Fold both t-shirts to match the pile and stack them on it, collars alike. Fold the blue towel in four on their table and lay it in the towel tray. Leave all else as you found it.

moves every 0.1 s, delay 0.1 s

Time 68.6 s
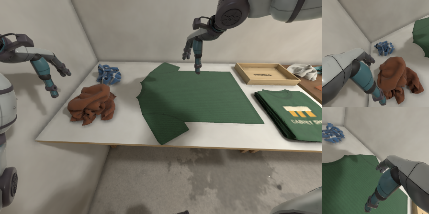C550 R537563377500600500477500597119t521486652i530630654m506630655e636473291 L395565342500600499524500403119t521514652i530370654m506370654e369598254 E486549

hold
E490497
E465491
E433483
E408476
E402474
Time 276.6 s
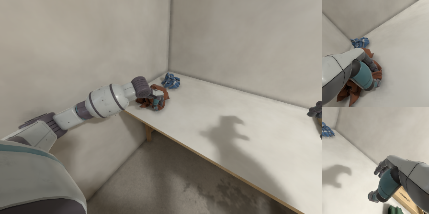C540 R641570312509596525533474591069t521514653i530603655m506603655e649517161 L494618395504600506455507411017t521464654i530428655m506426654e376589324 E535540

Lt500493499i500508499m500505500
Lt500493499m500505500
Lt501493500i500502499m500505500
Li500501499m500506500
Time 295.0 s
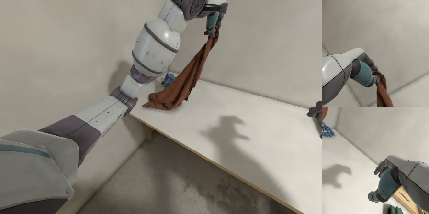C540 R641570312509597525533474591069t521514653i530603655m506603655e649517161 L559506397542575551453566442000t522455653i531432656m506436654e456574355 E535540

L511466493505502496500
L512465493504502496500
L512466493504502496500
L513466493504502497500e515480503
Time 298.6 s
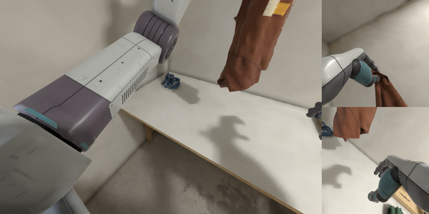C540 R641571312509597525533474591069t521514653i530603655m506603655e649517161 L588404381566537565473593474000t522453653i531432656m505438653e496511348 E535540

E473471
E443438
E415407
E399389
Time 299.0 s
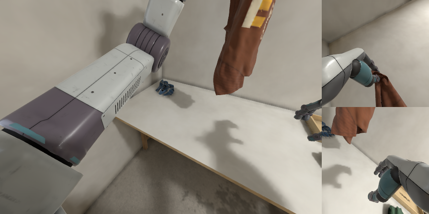C532 R629574328506597526521474594069t521514653i530603655m506603655e656520179 L567407389557537573477593470000t522453653i531432656m505438653e480514345 E528532

E401392
E422415
hold
hold
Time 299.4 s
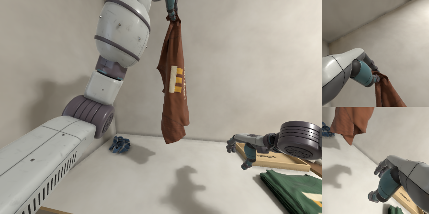C508 R580586367495596526484474595069t521514653i530603655m506603655e662532240 L500419400525537589490593464000t522453653i531432656m505438653e436526327 E506508

hold
hold
hold
hold
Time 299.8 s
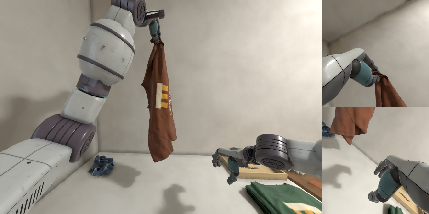C505 R573587370494597526480474594069t521514653i530603655m506603655e661533247 L492420400521537590492593464000t522453653i531432656m505438653e431527324 E503505

hold
hold
hold
hold
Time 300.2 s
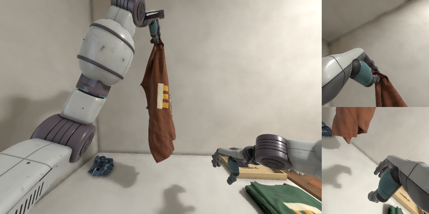C505 R573587370494597526479474594069t521514653i530603655m506603655e661533247 L492420400521537590492593464000t522453653i531432656m505438653e431527324 E503505

hold
hold
hold
hold
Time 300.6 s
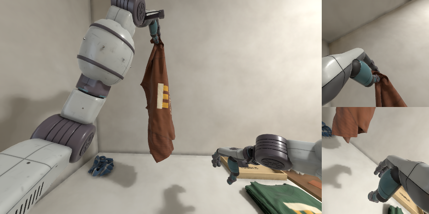C505 R573587370494596526479474594069t521514653i530603655m506603655e661533247 L492420400521537590492593464000t522453653i531432656m505438653e431527324 E503505

hold
hold
hold
hold
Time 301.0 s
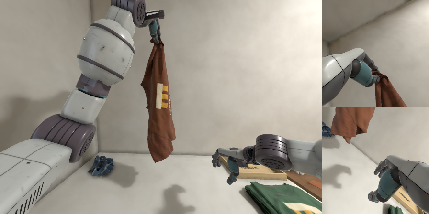C505 R573587370494597526479474594069t521514653i530603655m506603655e661533247 L492420400521537590492593464000t522453653i531432656m505438653e431527324 E503505

hold
hold
hold
hold
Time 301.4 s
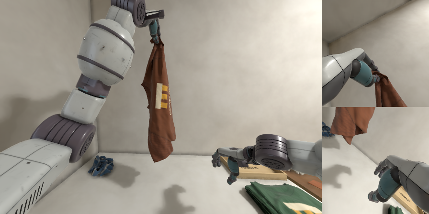C505 R573587370494596526479474594069t521514653i530603655m506603655e661533247 L492420400521537590492593464000t522453653i531432656m505438653e431527324 E503505

hold
hold
hold
hold
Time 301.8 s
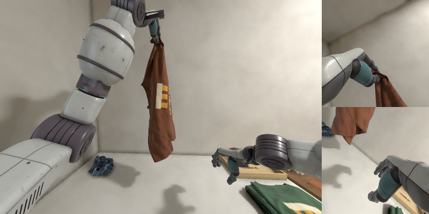C505 R573587370494597526479474594069t521514653i530603655m506603655e661533247 L492420400521537590492593464000t522453653i531432656m505438653e431527324 E503505

hold
hold
hold
hold
